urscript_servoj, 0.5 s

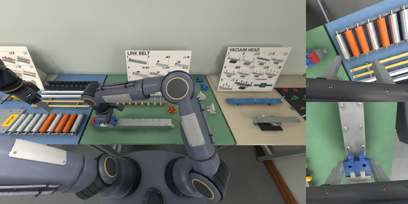R joints -43 59 34 75 -38 76 -6, 309 228 67, 0 0 -100, -100 1 0, 55. L joints 22 3 -16 82 -15 83 -63, 320 516 191, 0 0 -100, 42 91 0, 67. Torso joints 435. Base. Head 0 53. Camera 46 2 591, 60 0 -80, 0 -100 0
servoj([-0.7472, 1.0373, 0.5848, 1.3005, -0.6565, 1.3270, -0.1009]) # right
rq_move(128) # right
servoj([0.3921, 0.0484, -0.2767, 1.4227, -0.2626, 1.4549, -1.0969]) # left
rq_move(100) # left
set_torso([0.435])
set_base([0.000, 0.000, 0.0000])
set_head([-0.0003, 0.9252])

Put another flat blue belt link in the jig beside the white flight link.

servoj([-0.7464, 1.0392, 0.5835, 1.3036, -0.6574, 1.3220, -0.0998]) # right
rq_move(103) # right
set_base([0.000, 0.000, 0.0005])
set_head([0.0026, 0.9231])
